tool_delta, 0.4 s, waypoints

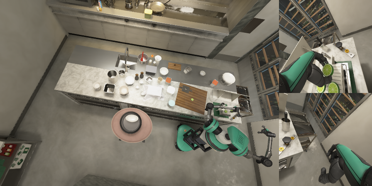R 1747 1606 106, -1 100 0, 92 1 40, 26, tips 16 18 107, 16 76 107, 6 43 75, -10 40 66, -21 39 59. L 1531 1709 407, 0 100 0, -94 0 -34, 40, tips 15 -18 124, 24 -73 125, 6 -73 125, -10 -43 55, -22 -42 50. Base. Camera 1925, 5 93 37, 100 -5 0

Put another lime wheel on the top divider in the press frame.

R500500500500500500499t500500500i500500500m500500500r500500500l500500500 L501500524500500499485t501490499i500505500m500504499r500500500l501501501 B500500500
